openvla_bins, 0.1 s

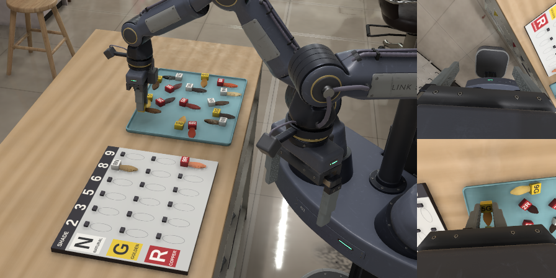R -186 -100 1538, -3 80 60, 20 -58 79, 23. L 142 92 885, -3 80 59, -59 -49 64, 110. Camera 1748, 3 -80 -59

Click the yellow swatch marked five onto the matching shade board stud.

129 138 109 128 127 127 0 128 128 128 128 128 128 255
